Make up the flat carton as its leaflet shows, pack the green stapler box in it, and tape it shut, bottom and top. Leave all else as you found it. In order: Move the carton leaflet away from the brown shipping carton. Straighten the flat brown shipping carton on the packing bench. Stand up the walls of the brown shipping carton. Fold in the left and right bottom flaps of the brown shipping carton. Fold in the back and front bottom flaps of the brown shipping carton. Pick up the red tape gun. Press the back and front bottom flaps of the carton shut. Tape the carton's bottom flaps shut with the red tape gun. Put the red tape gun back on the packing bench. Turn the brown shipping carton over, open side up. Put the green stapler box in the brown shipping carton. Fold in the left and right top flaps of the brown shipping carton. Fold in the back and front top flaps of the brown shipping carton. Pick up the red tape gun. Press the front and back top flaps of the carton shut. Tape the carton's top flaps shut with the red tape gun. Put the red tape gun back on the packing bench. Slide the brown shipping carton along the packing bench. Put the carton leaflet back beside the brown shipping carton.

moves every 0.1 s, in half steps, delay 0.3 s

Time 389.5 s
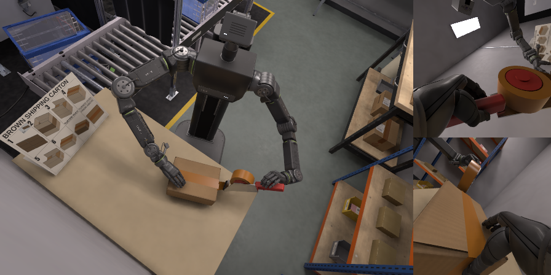C561 R512777333530592475571461441081t512488603i518588605m503590605r489590603l477588586e446707408 L610746319421518441543584468016t507480604i518452604m504450605r490450602l475449593e659753408

Lt511455475l503507498
Rm500498501 L499496502501500504500
Rt502503501
Rm500497501 Lt511455475
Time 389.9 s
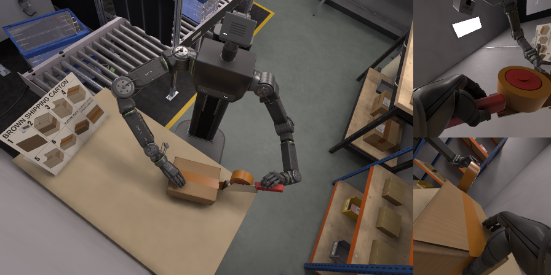C561 R512778333530592475571461442081t512489603i518590604m503591605r489590603l477588586e446707408 L610747319421518441543585468016t508480604i518452604m504450605r489450602l475449592e657754408

hold
hold
Rt503503501m500496501
hold
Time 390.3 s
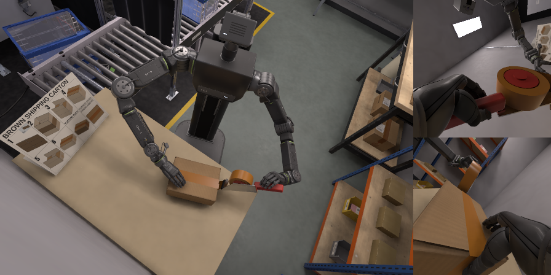C561 R512777333530592475571461442081t512489603i518590604m503591605r489590603l477588586e446707408 L610747319421517441542585469016t510479604i518451604m504450605r489451602l476450592e657754408

Rt503504501i500499500
hold
Rt503505501
Rm500495501 Lt511455475i498518492r502511494l503505498
Rt503506502
Rt503505501
Rt502504501 Li496519491l502503499
